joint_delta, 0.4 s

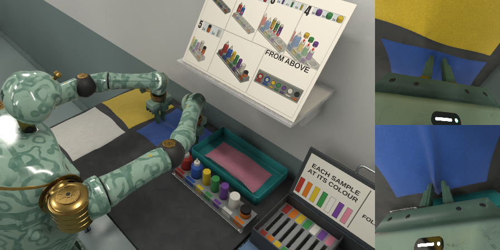R joints 105 9 -93 46 -121 104 -86, 682 -111 14, 0 0 -100, 100 1 0, 20. L joints 104 8 -91 46 122 -105 -18, 681 101 14, 1 1 -100, 100 0 1, 20. Torso joints 176. Base. Camera 4 -799 962, 51 55 -66, 73 -68 0

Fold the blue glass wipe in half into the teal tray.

R499501500500500498500495 L499498498499496502501495 B500500500
